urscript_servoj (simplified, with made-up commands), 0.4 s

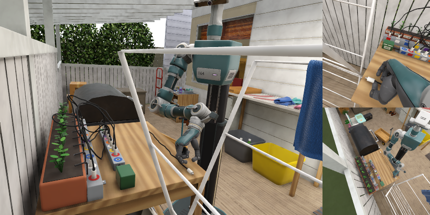R joints 26 8 -71 103 -13 -86 107, 440 151 30, 18 40 -90, 90 -43 -1, 10, tips 18 29 106, 18 65 108, 6 44 74, -10 40 66, -21 39 60. Torso joints 811. Base. Camera 1053 484 421, -76 -61 -25, -64 77 6
servoj([0.4525, 0.1469, -1.2418, 1.7943, -0.2281, -1.5013, 1.8594])
rq_move(228)
set_thumb([0.018, 0.029, 0.106])
set_index([0.018, 0.065, 0.108])
set_middle([0.006, 0.044, 0.074])
set_ring([-0.010, 0.040, 0.066])
set_little([-0.021, 0.039, 0.060])
set_torso([0.811])
set_base([0.000, 0.000, 0.0000])

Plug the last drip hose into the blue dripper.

servoj([0.4546, 0.1244, -1.2585, 1.6743, -0.2281, -1.4050, 1.8843])
set_middle([0.006, 0.044, 0.075])
set_ring([-0.010, 0.041, 0.066])
set_base([0.000, 0.000, 0.0005])
